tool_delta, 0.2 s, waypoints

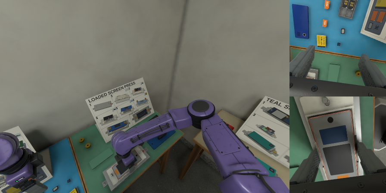R -95 644 251, 0 100 0, 64 0 -77, 77. L -394 498 145, 0 100 0, -64 0 77, 90. Base. Camera 674, 0 62 79, 100 0 0

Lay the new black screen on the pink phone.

R501500494 L500500500 B500500500
